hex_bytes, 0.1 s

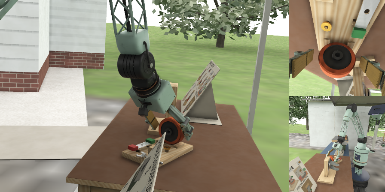R 126 376 1147, 42 74 52, -78 0 62, 136. Base. Camera 450, 2 22 98, 100 -7 0

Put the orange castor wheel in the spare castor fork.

8008008008008008003A5800800800
